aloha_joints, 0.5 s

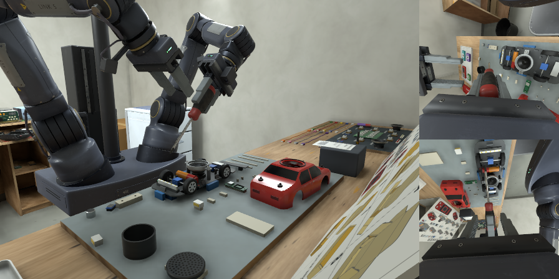R joints 15 13 33 91 15 73 -76, 425 -73 267, 0 67 -74, -100 1 1, 50. L joints -11 17 9 96 24 62 8, 426 0 230, -1 -71 -70, 1 70 -71, 29. Torso joints 404. Base. Camera 881 -495 298, -64 74 -23, 76 65 -1
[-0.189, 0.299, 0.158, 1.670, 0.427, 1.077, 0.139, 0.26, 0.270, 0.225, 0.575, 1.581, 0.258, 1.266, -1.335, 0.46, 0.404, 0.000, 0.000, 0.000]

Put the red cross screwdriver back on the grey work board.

[-0.188, 0.298, 0.158, 1.671, 0.428, 1.075, 0.137, 0.00, 0.198, 0.306, 0.583, 1.694, 0.221, 1.061, -1.300, 0.46, 0.404, 0.000, 0.000, 0.000]
